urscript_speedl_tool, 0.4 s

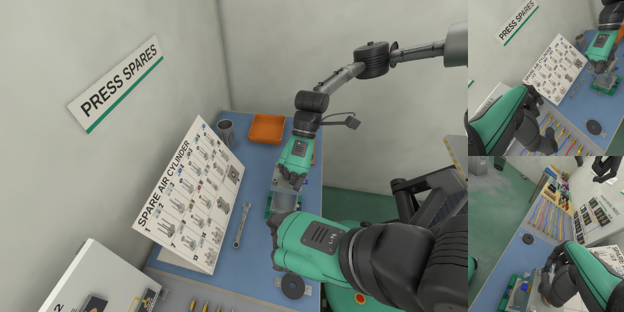R 128 527 360, 1 100 -1, -42 -1 -91, 2, tips 17 34 106, 18 58 108, 7 45 63, -10 43 56, -22 41 51. L 69 367 116, -1 100 0, 77 1 -64, 32, tips 16 -15 108, 16 -79 108, 6 -43 74, -10 -40 66, -21 -39 59. Base. Camera 729, -7 74 67, 100 10 0

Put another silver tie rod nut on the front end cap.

speedl(in_tool([0.001, -0.003, 0.017, 0.00, 0.00, 0.00]), a=5) # right
rq_move(255) # right
set_thumb([0.000, 0.000, 0.000]) # right
set_index([0.000, 0.000, 0.000]) # right
set_middle([0.000, 0.000, 0.000]) # right
set_ring([0.000, 0.000, 0.000]) # right
set_little([0.000, 0.000, 0.000]) # right
speedl(in_tool([0.000, 0.000, 0.000, 0.00, 0.00, 0.00]), a=5) # left
rq_move(171) # left
set_thumb([0.000, 0.000, 0.000]) # left
set_index([0.000, 0.000, 0.000]) # left
set_middle([0.000, 0.000, 0.000]) # left
set_ring([0.000, 0.000, 0.000]) # left
set_little([0.000, 0.000, 0.000]) # left
set_base([0.000, 0.000, 0.000])
